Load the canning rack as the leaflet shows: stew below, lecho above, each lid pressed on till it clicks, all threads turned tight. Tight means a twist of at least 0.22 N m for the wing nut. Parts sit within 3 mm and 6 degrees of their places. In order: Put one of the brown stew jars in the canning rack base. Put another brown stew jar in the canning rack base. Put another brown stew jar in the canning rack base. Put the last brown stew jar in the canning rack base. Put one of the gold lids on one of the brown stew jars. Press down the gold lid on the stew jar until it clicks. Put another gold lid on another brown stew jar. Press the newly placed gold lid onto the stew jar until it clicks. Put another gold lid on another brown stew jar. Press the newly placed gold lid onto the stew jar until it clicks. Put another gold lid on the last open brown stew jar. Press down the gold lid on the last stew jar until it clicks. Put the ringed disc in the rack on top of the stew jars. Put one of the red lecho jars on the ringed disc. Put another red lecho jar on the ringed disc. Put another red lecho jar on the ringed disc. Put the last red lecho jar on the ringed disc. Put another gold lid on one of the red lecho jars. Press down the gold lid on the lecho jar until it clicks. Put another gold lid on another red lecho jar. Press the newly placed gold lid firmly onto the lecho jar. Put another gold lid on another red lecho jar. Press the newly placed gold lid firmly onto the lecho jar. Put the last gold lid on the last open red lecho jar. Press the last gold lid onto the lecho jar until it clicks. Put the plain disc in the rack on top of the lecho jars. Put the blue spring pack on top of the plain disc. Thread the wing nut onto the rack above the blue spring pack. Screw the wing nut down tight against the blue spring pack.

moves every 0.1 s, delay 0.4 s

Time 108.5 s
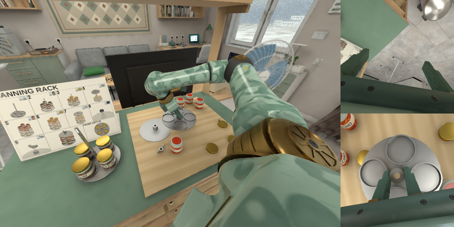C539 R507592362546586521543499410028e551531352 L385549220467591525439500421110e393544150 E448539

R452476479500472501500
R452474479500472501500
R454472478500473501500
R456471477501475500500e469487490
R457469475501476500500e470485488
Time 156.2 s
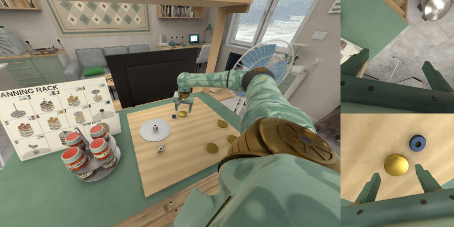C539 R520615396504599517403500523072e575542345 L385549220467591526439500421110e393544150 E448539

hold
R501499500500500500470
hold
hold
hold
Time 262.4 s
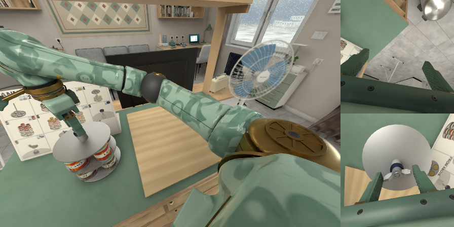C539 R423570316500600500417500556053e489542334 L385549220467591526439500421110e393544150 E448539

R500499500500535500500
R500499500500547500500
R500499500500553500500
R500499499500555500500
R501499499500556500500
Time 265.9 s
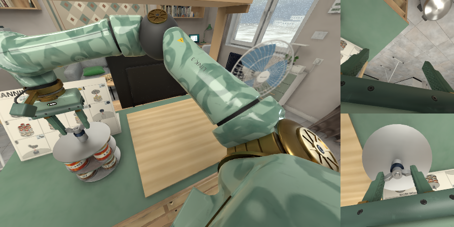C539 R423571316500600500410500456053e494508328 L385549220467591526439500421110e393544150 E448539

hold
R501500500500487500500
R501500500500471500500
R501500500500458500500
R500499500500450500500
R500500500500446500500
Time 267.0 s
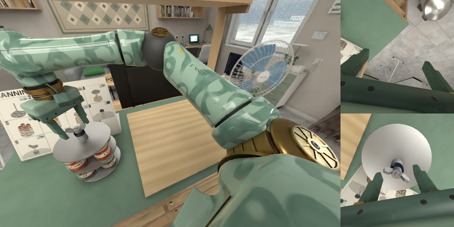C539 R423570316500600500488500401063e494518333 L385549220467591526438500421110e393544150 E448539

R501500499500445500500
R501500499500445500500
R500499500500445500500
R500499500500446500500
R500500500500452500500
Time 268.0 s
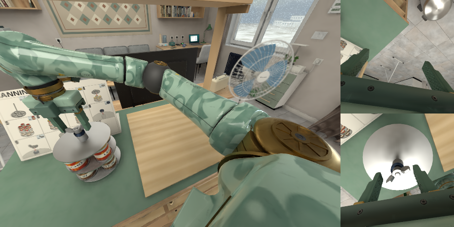C539 R423570316500600500597500526063e491535335 L385549220467591526439500421110e393544150 E448539

hold
R500500500500503500500
R500500500500514500500
R500500500500528500500
R500500500500542500500
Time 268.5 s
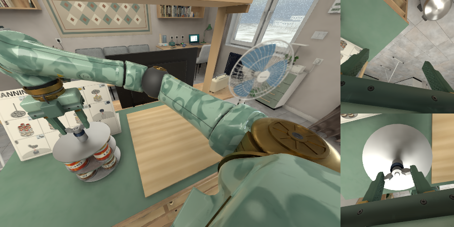C539 R423570316500600500590500544053e490538335 L385549220467591526439500421110e393544150 E448539

R500500500500551500500
R500500500500554500500
R500500500500555500500
R500500500500549500500
R500500500500542500500
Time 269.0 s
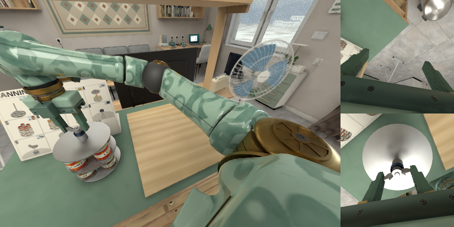C539 R423570316500600500599500488053e491532335 L385549220467591526439500421110e393544150 E448539

R500500500500531500500
R500500500500521500500
R501500500500512500500
hold
hold
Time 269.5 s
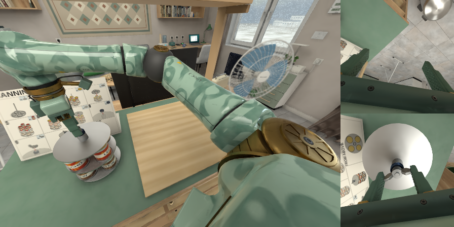C539 R423570316500600500560500420053e493524335 L385549220467591526439500421110e393544150 E448539

R500499500500500500510
hold
hold
hold
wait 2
R501500499
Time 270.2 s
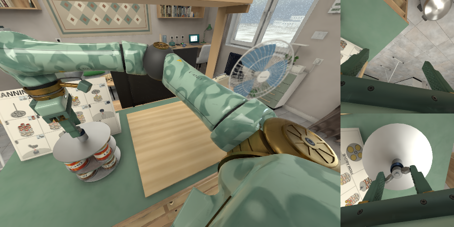C539 R423570316500600500551500414052e493523334 L385549220467591526439500421110e393544150 E448539

hold
hold
hold
R500499500500492500500
R500499500500484500500
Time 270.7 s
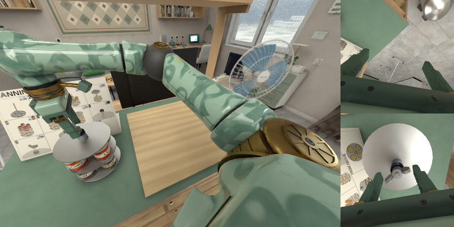C539 R423570316500600500551500414062e493523334 L385549220467591526439500421110e393544150 E448539

R501500500500481500500
R501500500500482500481
R501499500500489500500
R500499499
hold
hold
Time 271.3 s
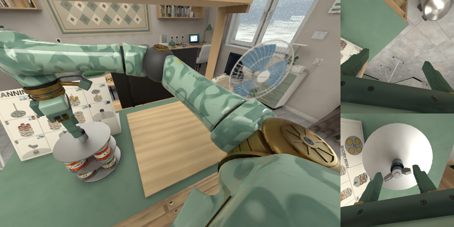C539 R423570316500600500569500427057e493525335 L385549220467591526439500421110e393544150 E448539

R500499500500506500500
R500499500500512500500
R500499500500510500500
hold
hold
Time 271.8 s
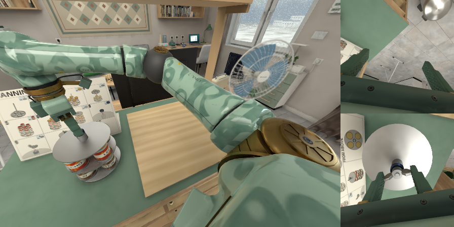C539 R423570316500600500571500429053e493525335 L385549220467591526439500421110e393544150 E448539

R500499499500502500510
hold
hold
R501500500
hold
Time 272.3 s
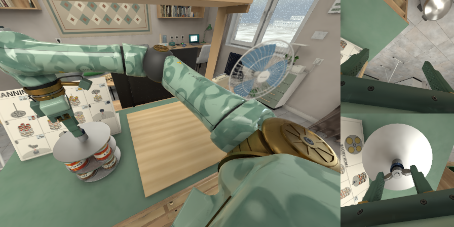C539 R423570316500600500565500424063e493524335 L385549220467591526439500421110e393544150 E448539

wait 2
R501489500
R502479499
R508473496
R517472494
R531474489
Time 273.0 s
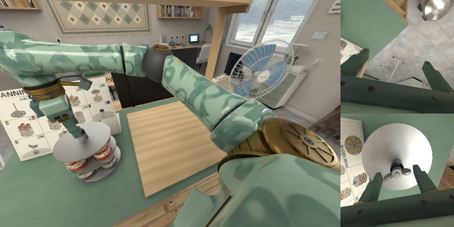C539 R423570316501600500564500423063e493523334 L385549220467591526439500421110e393544150 E448539

R541479486
R537485487e526489511
R526490491
R514495495
R505498498
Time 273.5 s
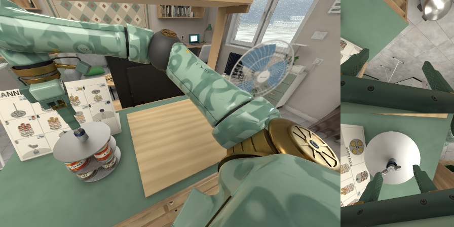C539 R433557312500600500564500423063e502513337 L385549220467591526438500421110e393544150 E448539

hold
hold
hold
hold
hold
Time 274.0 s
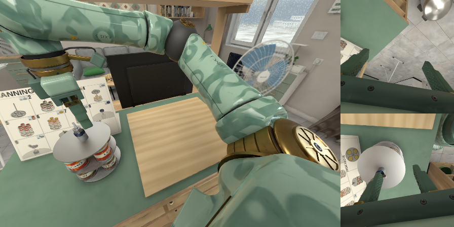C539 R442553309500600500564500423063e507511339 L385549220467591526439500421110e393544150 E448539

hold
hold
hold
hold
hold
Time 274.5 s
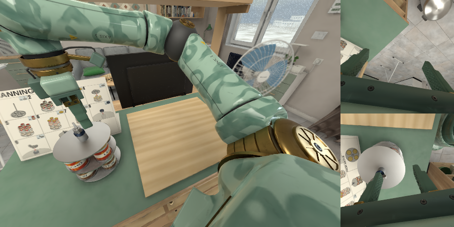C539 R442553309500600500564500423063e507511339 L385549220467591526439500421110e393544150 E448539

hold
hold
hold
hold
hold
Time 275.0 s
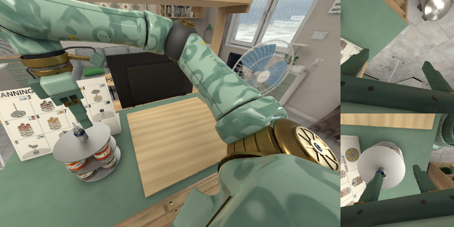C539 R442553309500600500564500423063e507511339 L385549220467591526439500421110e393544150 E448539

done
